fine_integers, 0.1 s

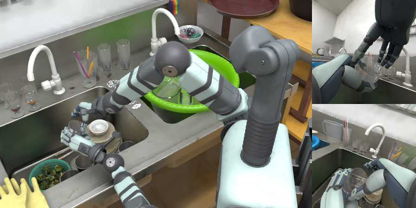R 620 -249 394, 46 27 -85, 61 -79 7, 81, tips 12 -8 104, 18 87 105, 3 87 105, -10 88 102. L 637 -244 358, 58 -78 -24, -75 -39 -53, 51, tips 13 -7 104, 17 -71 105, 3 -70 105, -11 -70 102. Camera 161 598 1257, 16 -75 -65, -98 -18 -3
61959,-24879,39412,-27509,-9730,-8232,8060,1245,-836,10388,1766,8732,10486,332,8702,10549,-1050,8785,10222,63683,-24369,35811,16869,-15916,17872,5134,1302,-683,10421,1737,-7130,10522,335,-7024,10536,-1059,-7017,10228

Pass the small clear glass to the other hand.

62542,-24498,38404,-27513,-9733,-8242,8060,1260,-819,10359,1772,8679,10458,330,8702,10525,-1056,8788,10218,63647,-24372,35852,16862,-15921,17878,3645,1389,-3080,10115,1733,-5805,10417,351,-6214,10413,-1039,-6747,10209
